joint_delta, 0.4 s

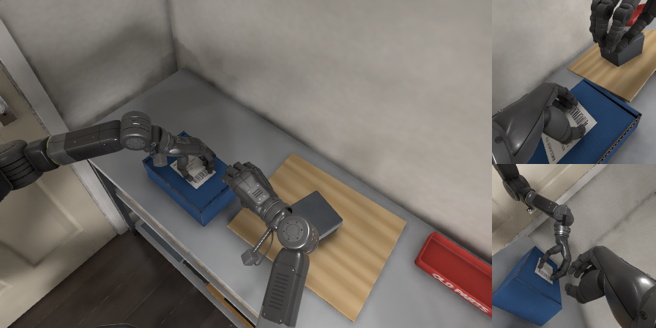R joints 68 25 -43 65 118 -61 -75, 624 -43 183, 26 63 -74, 0 76 65, 18, tips 15 30 124, 21 63 125, 4 63 125, -13 64 122, -28 65 110. L joints 72 29 -58 81 61 -62 27, 632 85 101, -1 -25 -97, -93 35 -8, 41, tips 15 -19 124, 21 -75 125, 4 -75 125, -12 -74 122, -28 -77 110. Torso joints 237. Base. Camera 311 -314 856, 46 35 -81, 65 -76 4

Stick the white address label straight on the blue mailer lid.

R508529518510510470513501t500500500i500500500m500500500r500500500 L501480494493488497515501t500500501i500500500m499500500r500497501l500500500
